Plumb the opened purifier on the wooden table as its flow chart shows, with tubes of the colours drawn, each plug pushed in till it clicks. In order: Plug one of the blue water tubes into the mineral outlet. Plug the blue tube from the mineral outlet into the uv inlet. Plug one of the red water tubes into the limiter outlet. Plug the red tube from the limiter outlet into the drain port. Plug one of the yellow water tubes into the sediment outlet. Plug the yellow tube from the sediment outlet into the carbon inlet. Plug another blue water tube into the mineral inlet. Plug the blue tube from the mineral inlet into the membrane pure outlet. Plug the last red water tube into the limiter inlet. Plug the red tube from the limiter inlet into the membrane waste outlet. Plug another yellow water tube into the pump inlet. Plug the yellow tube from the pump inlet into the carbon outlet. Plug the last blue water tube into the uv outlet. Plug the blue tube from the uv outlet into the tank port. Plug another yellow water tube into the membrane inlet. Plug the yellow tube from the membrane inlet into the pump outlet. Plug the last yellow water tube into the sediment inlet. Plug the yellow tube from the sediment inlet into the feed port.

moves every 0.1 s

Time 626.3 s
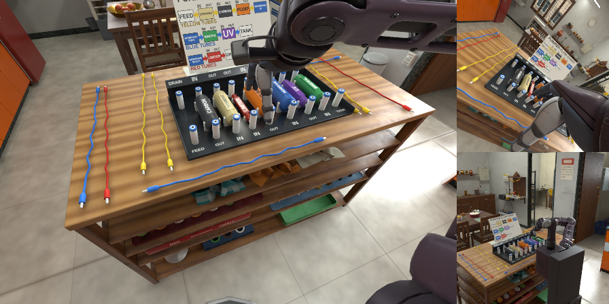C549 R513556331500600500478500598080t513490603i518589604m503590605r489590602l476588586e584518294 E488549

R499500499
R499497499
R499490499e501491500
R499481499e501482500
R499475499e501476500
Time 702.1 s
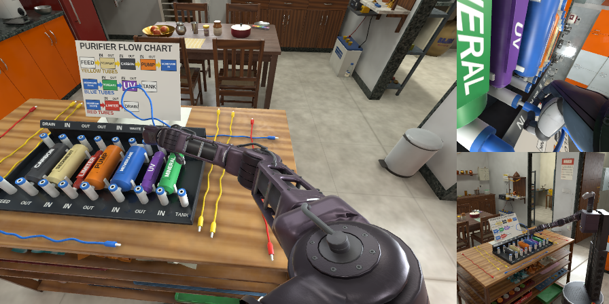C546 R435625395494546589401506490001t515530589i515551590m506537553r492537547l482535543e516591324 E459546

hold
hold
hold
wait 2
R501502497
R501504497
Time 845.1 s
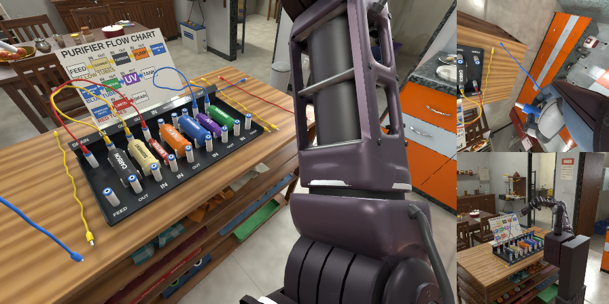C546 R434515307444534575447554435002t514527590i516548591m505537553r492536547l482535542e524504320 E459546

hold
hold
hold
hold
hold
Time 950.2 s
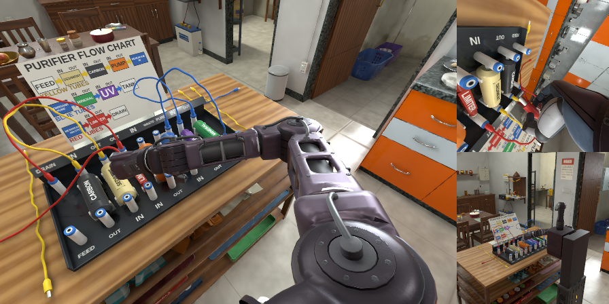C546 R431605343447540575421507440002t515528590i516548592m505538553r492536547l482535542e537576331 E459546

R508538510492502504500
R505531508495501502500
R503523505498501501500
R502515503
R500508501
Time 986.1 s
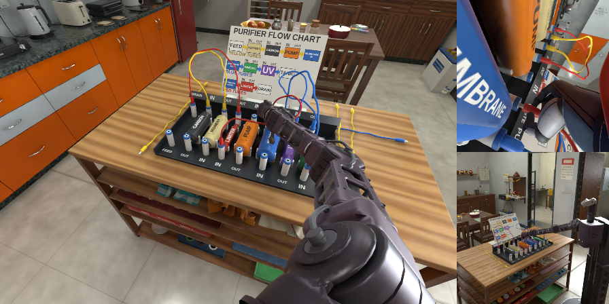C546 R542624427555547569423497563003t515528590i515548591m505538553r491536547l482535542e556586321 E459546

hold
hold
hold
R498502497
R498505497
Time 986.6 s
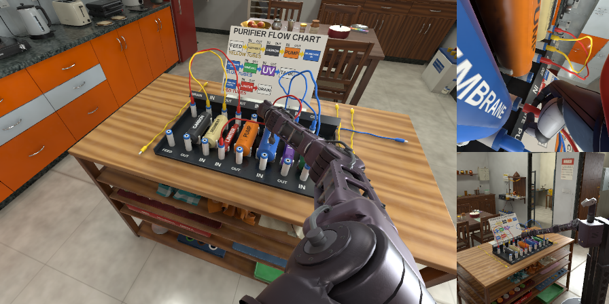C546 R542624427555547569423497563003t515528590i515548591m505538553r491536547l482535542e556586321 E459546

R499507497
R499508497
R500508496
R501509497
R501510497
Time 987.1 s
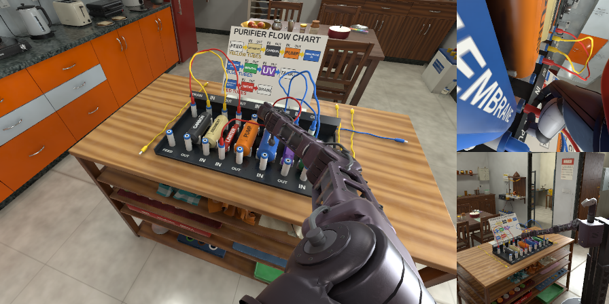C546 R543626427555547569423497563002t513528590i515549592m505538553r491536547l482535542e555587321 E459546

R501511497
R502511497
R501510498
hold
R500508497
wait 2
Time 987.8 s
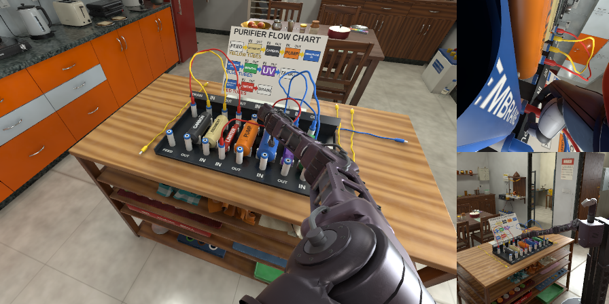C546 R543628428555547569423497563002t513528589i515549592m505538553r491536547l482535542e554588321 E459546

R500504497
R499501498
R499498498
R499497498500500499500t502514493i503485491
Rt500505498i501494498
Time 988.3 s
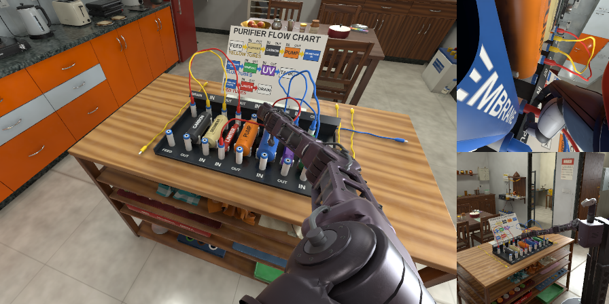C546 R542627427555547569423498564003t514528590i515549592m505538553r491536547l482535542e554587321 E459546

Rt499499500i500501500
Rt499497500i499503500
Rt499495499i499505499
Rt499491501i499510499m500499504r500498502l500499503
Rt500494500m500499506r500499502
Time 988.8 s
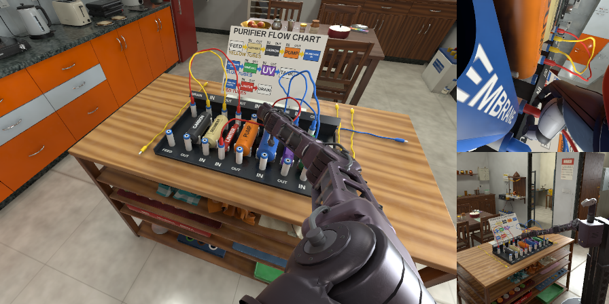C546 R542627427555547569423498564011t513522590i514555592m505537554r491536547l482535543e555587321 E459546

Ri500505500m500499506r500498506l501498505
Rt501500500m500500505r500499504l500499502
Ri500499500m500500504l501498503
R499499498r500500502l501499502
R497498496
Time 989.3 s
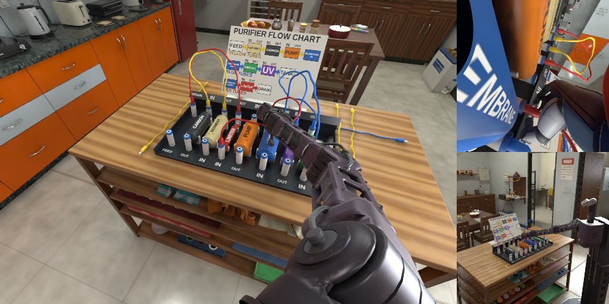C546 R542627427555547569423498564016t514519590i514560591m505536562r492534553l482532548e555587321 E459546

R495495493r500500502
R491492487r500500502l500500501e513496496
R487489482
R484488480
R483488479l500501501
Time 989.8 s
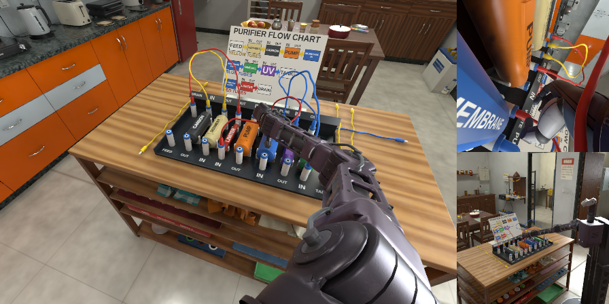C546 R537623420555547569423498563016t514519590i514559591m505537562r492534555l482532549e561586318 E459546

R483489479
R483489479
R483489479
R484490480
R488493485
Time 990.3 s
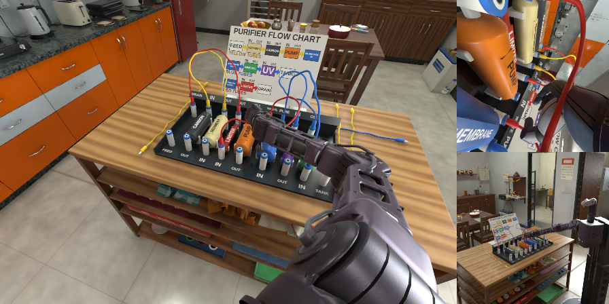C546 R528618410555547569423498563016t514519590i514559591m505537562r492534555l482533550e566585316 E459546

R492495490
R496498495
hold
hold
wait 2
R498500500
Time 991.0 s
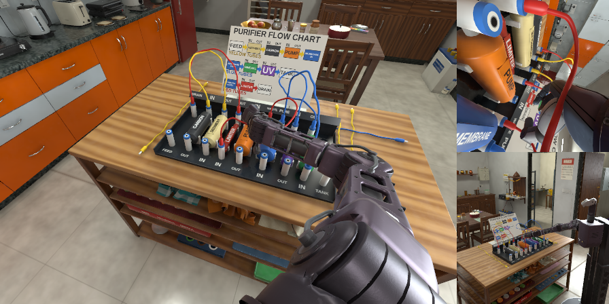C546 R526616408555547569423498564016t514519590i514559591m505537562r492534555l482533550e566584316 E459546

hold
hold
hold
R498498496
R495497492
R490495487
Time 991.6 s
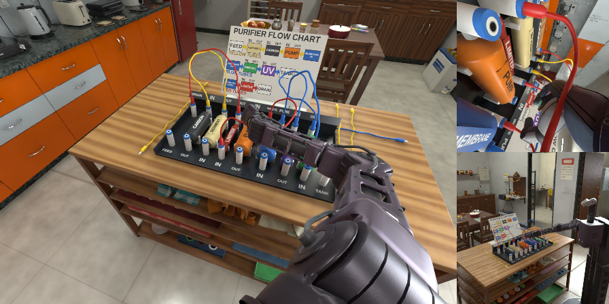C546 R525616406555547569423498563016t514519590i514559591m505537562r492534555l482533550e566585315 E459546

R486493483
R483492480
R482492479
R482493478
R482493478
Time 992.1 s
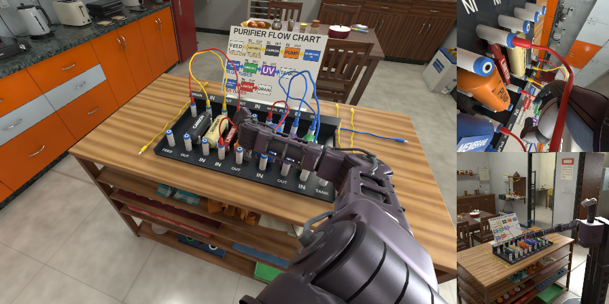C546 R517613397555547569423498563016t514519590i514559591m505537562r492534555l482533550e567586315 E459546

R482495478
R482496478
R482497479
R483498481
R487499485
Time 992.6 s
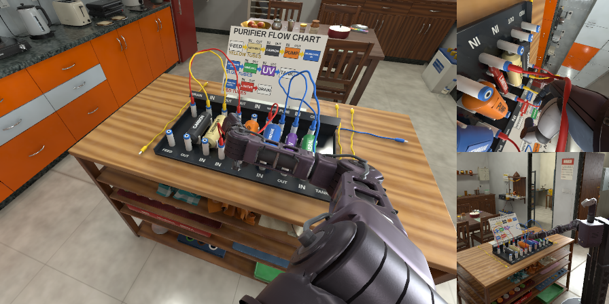C546 R508611386555547569423498563016t514519590i514559591m505537562r492534555l482533550e563590314 E459546

R492499490
R496499494
hold
R499499499
hold
hold
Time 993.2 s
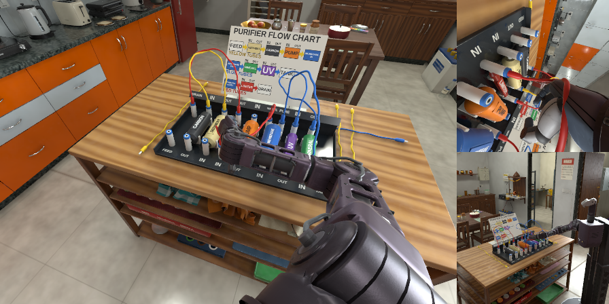C546 R507611383555547569423498564016t514519590i514559591m505537562r492534555l482533550e562591314 E459546

R499497500
R500493502
R501486505
R501481507
R500478508
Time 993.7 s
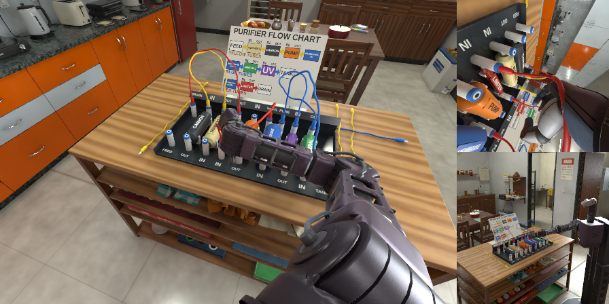C546 R507605386555547569423498563016t514519590i514559591m505537562r492534555l482533550e562589316 E459546

R501478509
R501477509
R501477509
R501477508
R501479507
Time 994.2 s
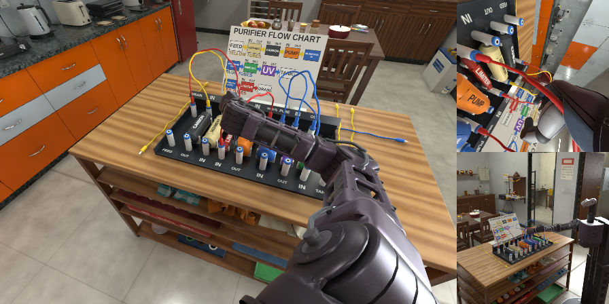C546 R508593391555547569423498564016t514519590i514559591m505537562r492534555l482533550e561584319 E459546

R500483505
R500488503e500492504
hold
R500497499
hold
hold
